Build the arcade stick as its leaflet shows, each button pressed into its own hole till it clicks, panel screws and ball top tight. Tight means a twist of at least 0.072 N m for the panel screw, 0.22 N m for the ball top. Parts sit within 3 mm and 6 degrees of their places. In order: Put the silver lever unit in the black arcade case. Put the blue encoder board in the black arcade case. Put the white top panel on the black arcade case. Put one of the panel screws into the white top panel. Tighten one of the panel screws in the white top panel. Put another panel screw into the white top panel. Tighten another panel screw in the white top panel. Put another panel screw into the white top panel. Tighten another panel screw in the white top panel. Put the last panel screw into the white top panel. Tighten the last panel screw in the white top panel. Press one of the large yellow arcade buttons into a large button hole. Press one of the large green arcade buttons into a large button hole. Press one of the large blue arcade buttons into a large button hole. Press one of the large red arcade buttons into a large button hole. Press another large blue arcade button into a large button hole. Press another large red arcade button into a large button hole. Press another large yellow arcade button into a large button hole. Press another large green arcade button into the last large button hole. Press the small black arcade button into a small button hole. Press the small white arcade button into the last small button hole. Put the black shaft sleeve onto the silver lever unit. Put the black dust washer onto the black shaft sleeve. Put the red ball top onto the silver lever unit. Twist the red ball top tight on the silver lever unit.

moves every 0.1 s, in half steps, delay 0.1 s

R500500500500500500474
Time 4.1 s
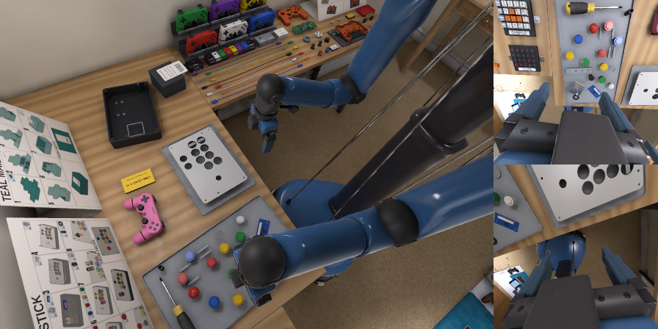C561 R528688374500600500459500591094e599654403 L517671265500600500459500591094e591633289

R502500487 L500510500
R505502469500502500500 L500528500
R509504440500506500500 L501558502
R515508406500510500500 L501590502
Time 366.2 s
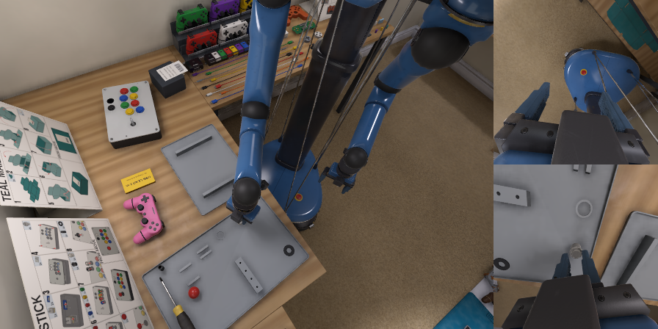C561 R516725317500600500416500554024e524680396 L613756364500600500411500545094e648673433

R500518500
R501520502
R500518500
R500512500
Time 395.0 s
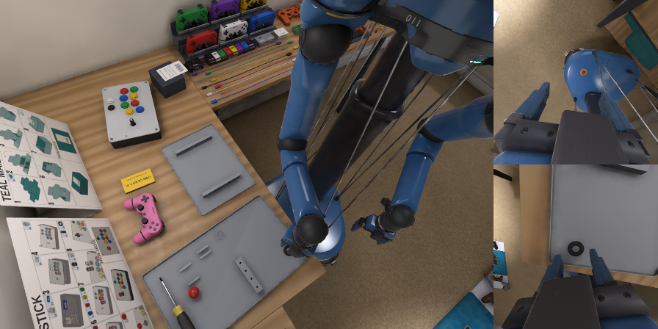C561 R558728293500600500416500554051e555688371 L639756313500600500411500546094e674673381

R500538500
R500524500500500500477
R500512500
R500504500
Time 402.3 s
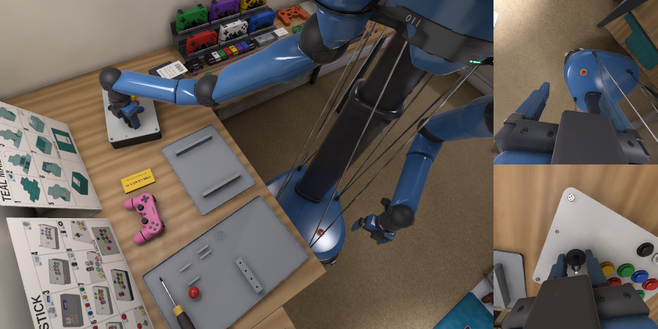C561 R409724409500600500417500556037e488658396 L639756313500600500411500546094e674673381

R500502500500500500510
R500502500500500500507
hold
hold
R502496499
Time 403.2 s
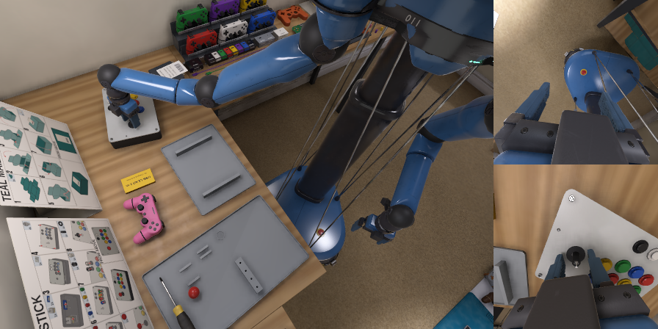C561 R409720409500600500417500556044e488659396 L639756313500600500411500546094e674673381

R500464500
R500478500
R500490500
hold
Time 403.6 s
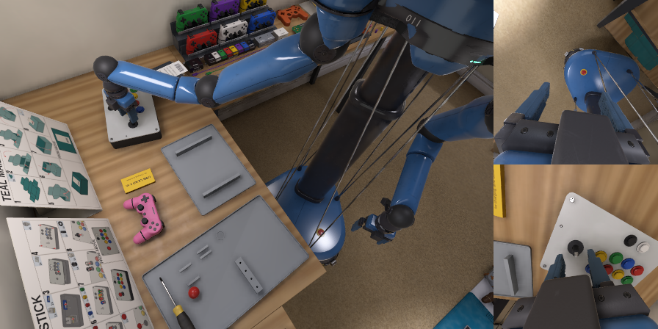C561 R409713409500600500417500556044e488659396 L639756313500600500411500546094e674673381

hold
R508500485500504500505
R517498465500508500500
R531500437500514500500
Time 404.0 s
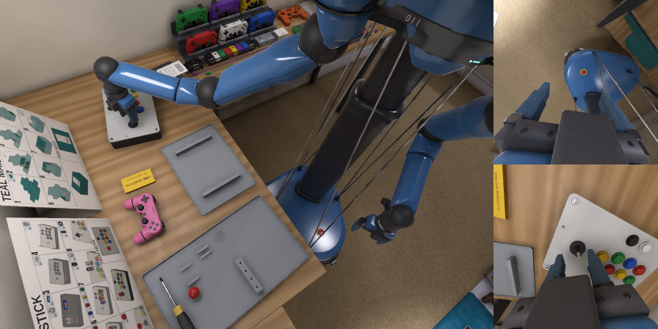C561 R410713407500600500419500558046e489660395 L639756313500600500411500546094e674673381

R541500413500518500500
R548500399499520498500
R550500395499522498500
R551500394500524500500
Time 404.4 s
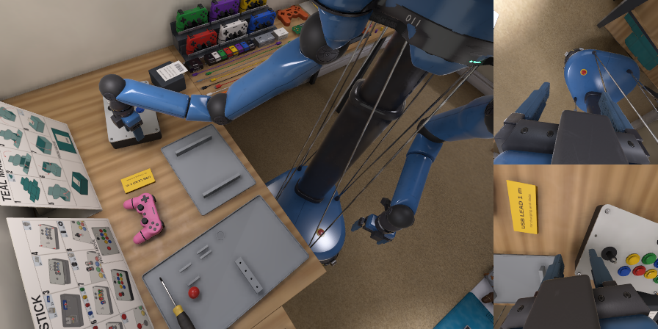C561 R419713387500600500428500569049e497668387 L639756313500600500411500546094e674673381

R551500394500524500500
R551502394499522498500
R551502394499522498500
R551500394499522498500
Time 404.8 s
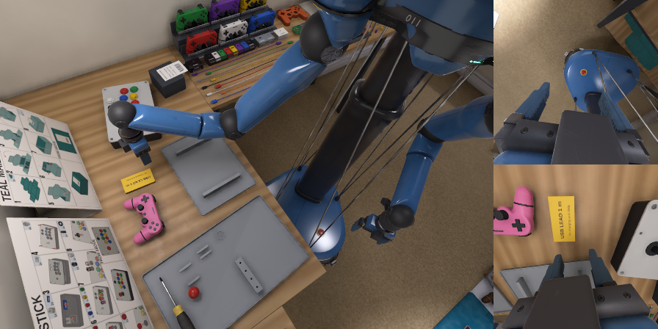C561 R430713364499600500441499581049e506675378 L639756313500600500411500546094e674673381

R551500394499522498500
R551500394499522498500
R551498394500524500500
R551500394500524500500
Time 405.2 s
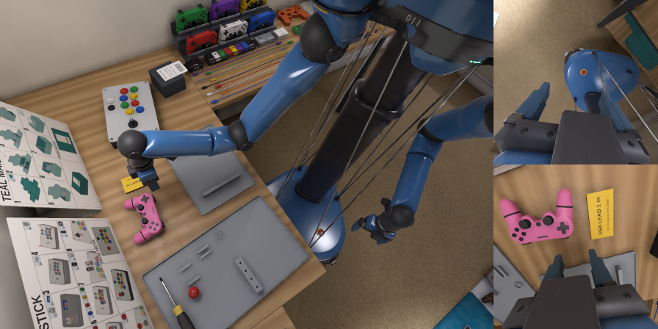C561 R442713340500600500456500590049e513677369 L639756313500600500411500546094e674673381

R550500395497522500500
R550500395497522500500
R550500392499522498500
R550500395499522498500
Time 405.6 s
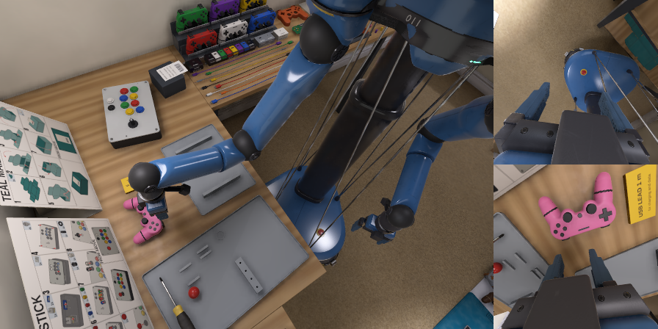C561 R453713317499600500472500596049e517677361 L639756313500600500411500546094e674673381

R550498395500522500500
R551498394500522500500
R550498392497524500500
R550500395497524500500
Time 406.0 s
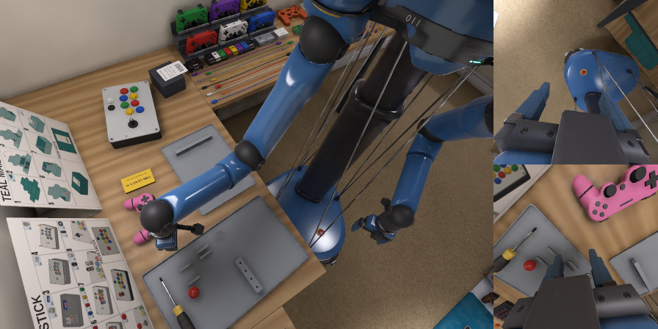C561 R465713293500600501489499599049e519674350 L639756313500600500411500546094e674673381

R550500395498522501500
R550500395500522500500
R548506399499522498500
R538530421497516500500
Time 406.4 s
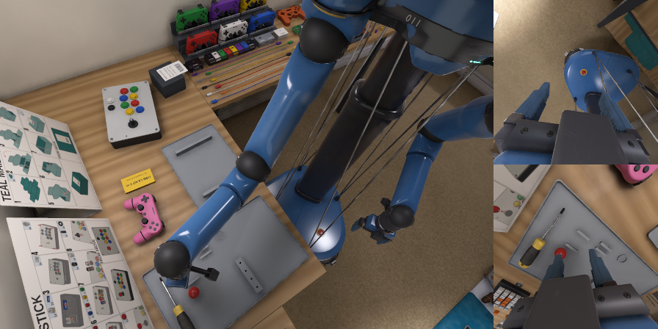C561 R476714270500600501507499600049e521667336 L639756313500600500411500546094e674673381

R524552448498510501500
R509554477
R500542494
R497522503
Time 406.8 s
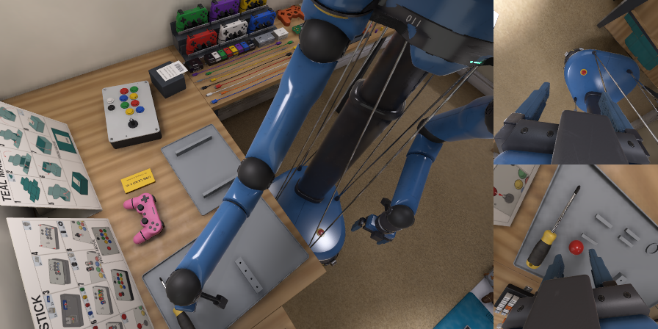C561 R481724260499600501514499599049e522661328 L639756313500600500411500546094e674673381

hold
hold
R500500500
R500502500
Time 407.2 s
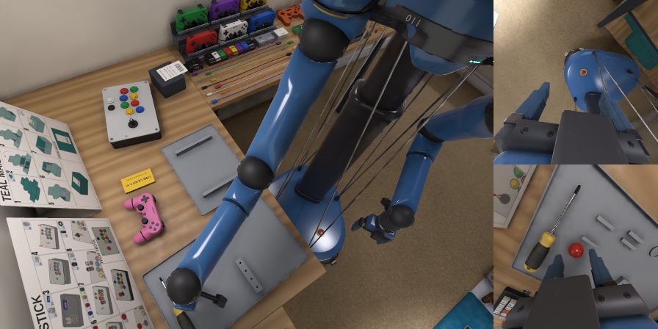C561 R481725260499600500513500599049e522661329 L639756313500600500411500546094e674673381

R501510502499502498500
R501520502
R501528502
R500530500
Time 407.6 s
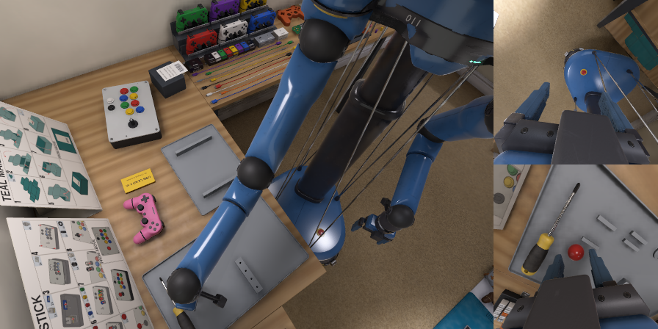C561 R481729260500600500514500599049e521662329 L639756313500600500411500546094e674673381

R500528500
R500522500
R500512500
R500504500
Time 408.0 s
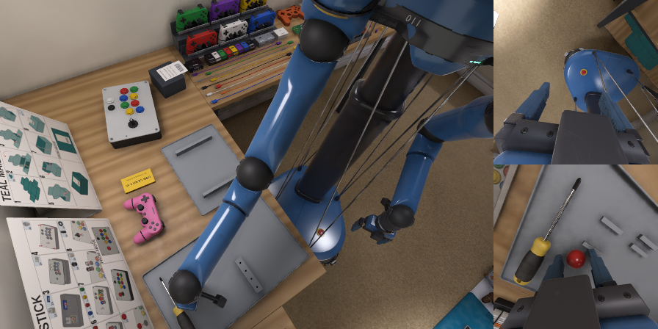C561 R481734260500600500514500599049e521660328 L639756313500600500411500546094e674673381

hold
R500500500500500500476
hold
hold
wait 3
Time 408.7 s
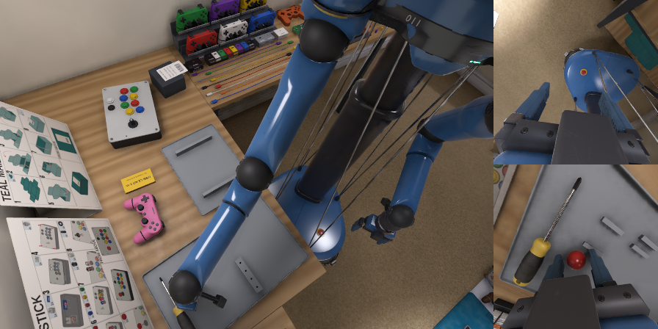C561 R481735260500600499514501599049e521660328 L639756313500600500411500546094e674673381

hold
hold
hold
hold
R501498502
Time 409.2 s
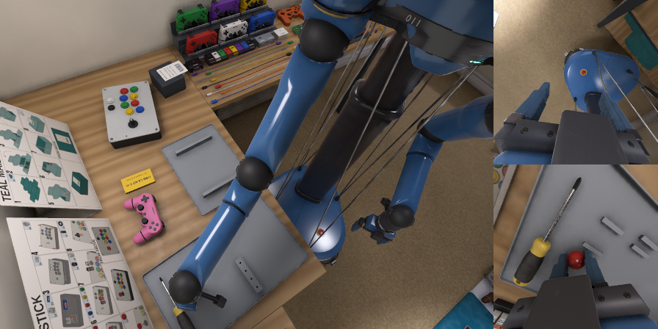C561 R481735260500600500514500599033e521660328 L639756313500600500411500546094e674673381

R500488500
R500476500
R500456500
R500438500
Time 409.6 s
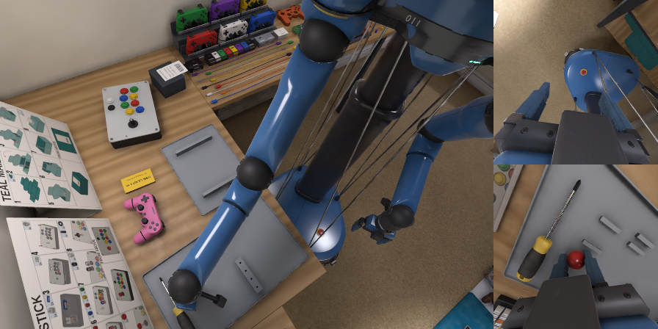C561 R481731260500600499514501599033e521661328 L639756313500600500411500546094e674673381

R500424500
R501420502
R500438500
R500460500
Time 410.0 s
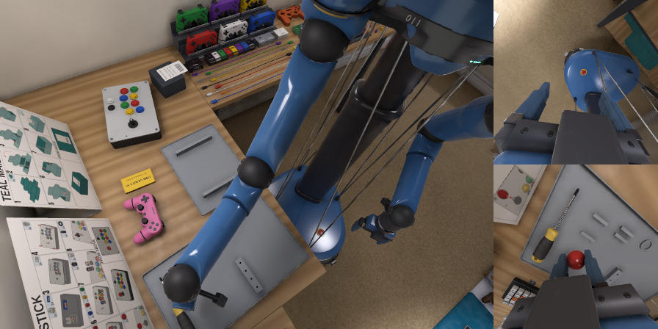C561 R481715260500600499514501599033e522662329 L639756313500600500411500546094e674673381

R500482500
R500494500
hold
hold
R493500516
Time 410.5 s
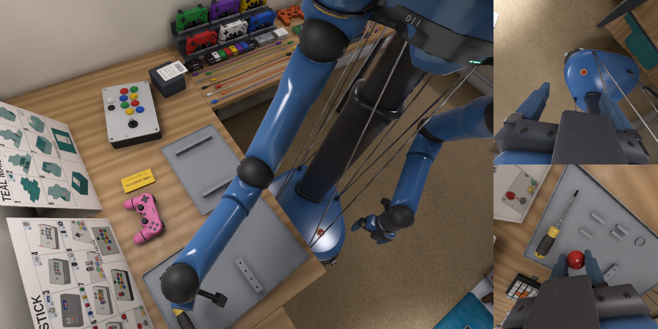C561 R481711260500600500514500599033e521661329 L639756313500600500411500546094e674673381

R483500535
R469500566
R456500590503502500500
R452500604
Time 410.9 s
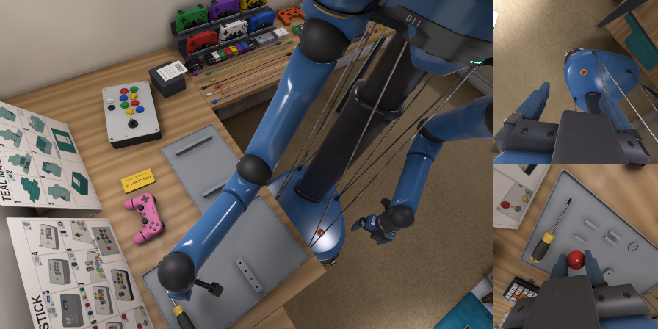C561 R477711268500600499514501599033e521665334 L639756313500600500411500546094e674673381

R450500608
R448500609
R447500608500502500500
R446500606
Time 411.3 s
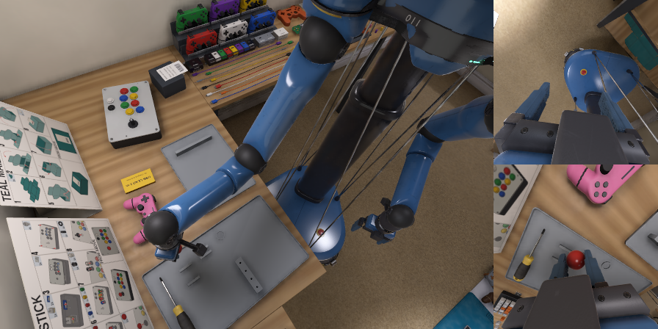C561 R466711291500600500515500599033e519673347 L639756313500600500411500546094e674673381

R443500603
R440500603503502500500
R437500603
R440500603
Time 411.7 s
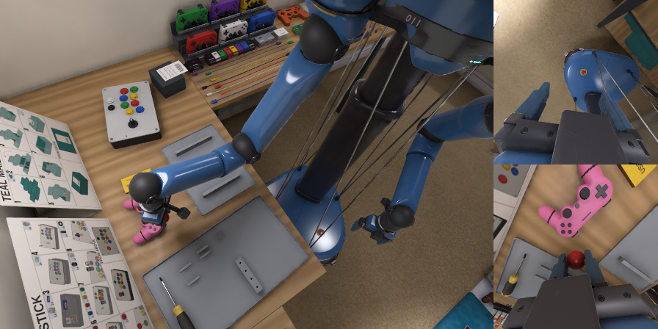C561 R453711314500600500516500599033e516676358 L639756313500600500411500546094e674673381

R446498606
R451498609500502500500
R454500610
R458500611501502502500
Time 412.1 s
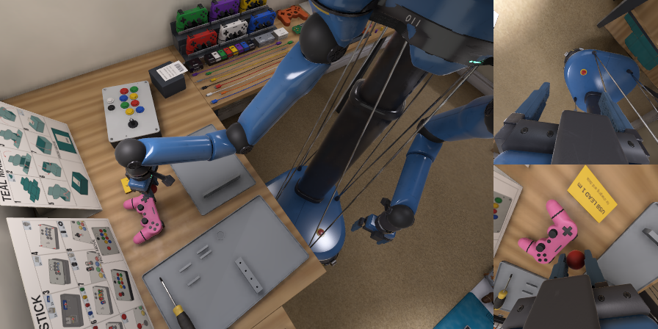C561 R441711338500600500517500599033e511676367 L639756313500600500411500546094e674673381

R461498612
R457498610
R453500608
R451500609500502500500
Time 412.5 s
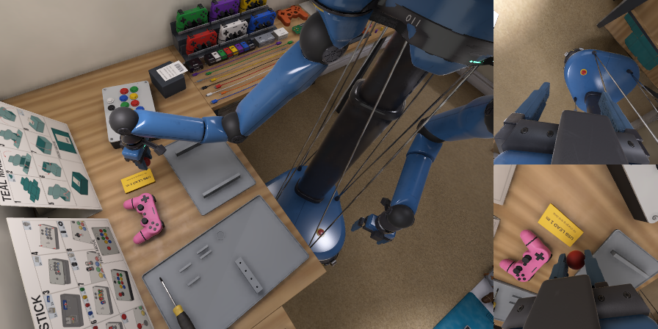C561 R431711363500600500518500598033e507675376 L639756313500600500411500546094e674673381

R450498608
R450498608501502502500
R449498606
R450498605
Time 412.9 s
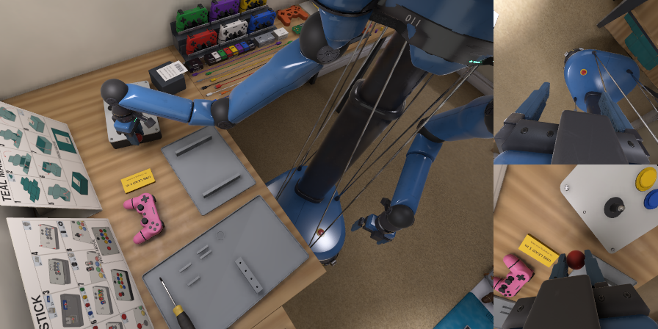C561 R420711387500600500519500598033e498669386 L639756313500600500411500546094e674673381

R455498596500502500500
R467502570
R480504541
R490502516
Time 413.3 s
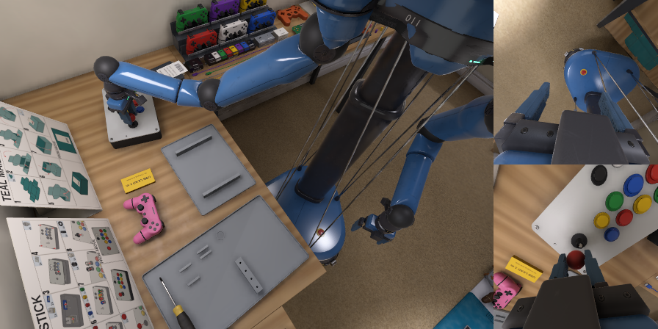C561 R411712407500600499520501598033e489660395 L639756313500600500411500546094e674673381

R497500503
hold
hold
hold
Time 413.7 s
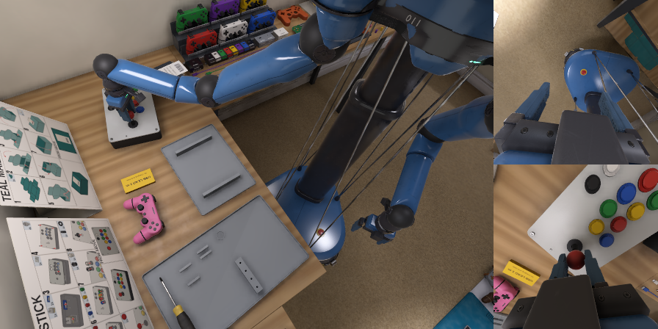C561 R409712409500600500520500598033e488659396 L639756313500600500411500546094e674673381

hold
hold
R499500498503500500500
R499504498
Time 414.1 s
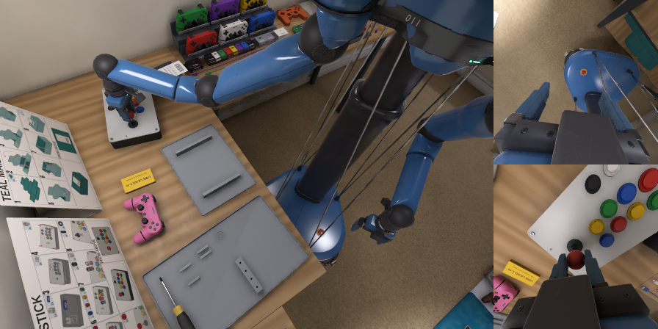C561 R409712409500600500520500598033e488659396 L639756313500600500411500546094e674673381

R500508500500500500500
R501512502
R500512500
R500506500
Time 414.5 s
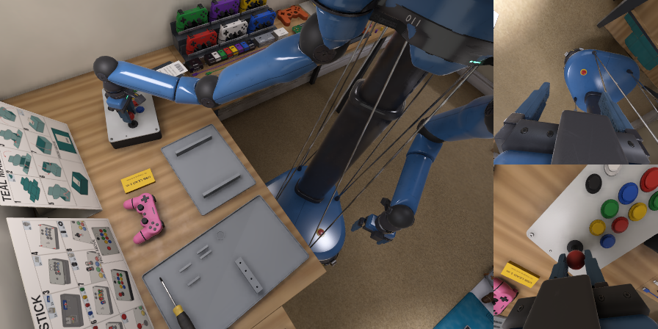C561 R409714409500600501520499598033e488659396 L639756313500600500411500546094e674673381

hold
hold
R500500500500516500500
R500500500500536500500
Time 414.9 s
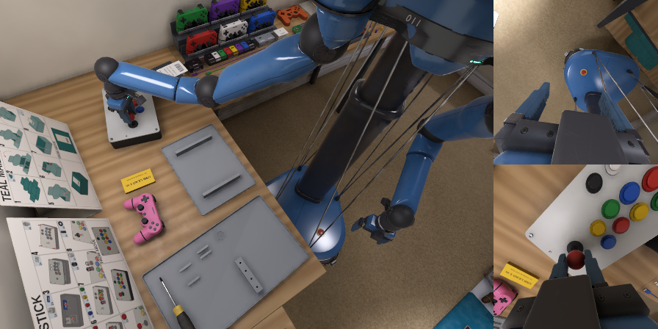C561 R409715409500600500522500598033e488659396 L639756313500600500411500546094e674673381

R500500500500564500500
R500500500500588500500
R500500500500598500500
R500500500500600500500
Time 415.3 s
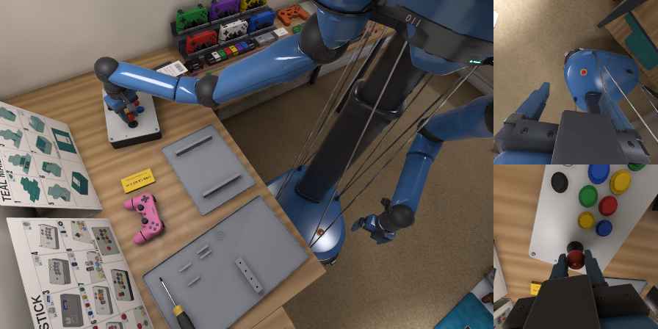C561 R409715409500600500569500572033e488659396 L639756313500600500411500546094e674673381

R500500500500602500500
R500500500502602499500
R500500500502602499500
R502500499500602500500
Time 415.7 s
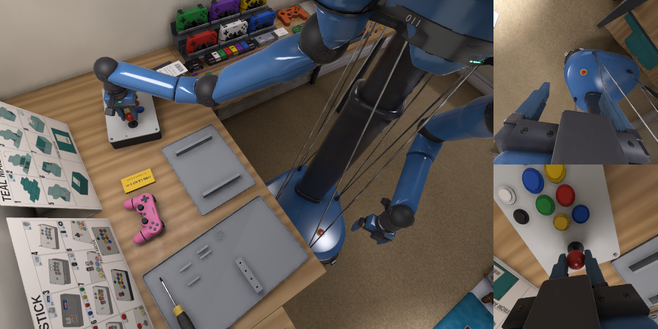C561 R409715409500600500600500503033e488658396 L639756313500600500411500546094e674673381

R502500499500600500500
R502500499500600500500
R500500500500602500500
R500500500500602500500
